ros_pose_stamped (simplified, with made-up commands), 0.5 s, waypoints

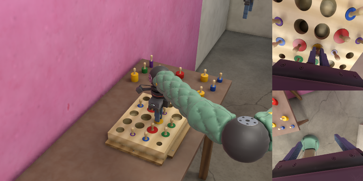R 635 -275 317, 0 0 -100, 14 -99 0, 110. L 704 482 72, 0 0 -100, 14 -99 0, 13. Camera 158 1380 942, 49 -66 -57, -81 -59 -1
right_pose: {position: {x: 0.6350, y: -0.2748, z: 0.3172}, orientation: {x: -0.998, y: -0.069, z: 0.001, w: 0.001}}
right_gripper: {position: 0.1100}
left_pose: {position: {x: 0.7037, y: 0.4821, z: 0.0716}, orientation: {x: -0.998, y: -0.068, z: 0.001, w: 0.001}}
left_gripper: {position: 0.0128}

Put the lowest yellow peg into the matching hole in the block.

right_pose: {position: {x: 0.6351, y: -0.2748, z: 0.3172}, orientation: {x: -0.998, y: -0.069, z: 0.001, w: 0.001}}
left_pose: {position: {x: 0.7045, y: 0.4819, z: 0.0766}, orientation: {x: -0.998, y: -0.068, z: 0.001, w: 0.001}}
left_gripper: {position: 0.0338}
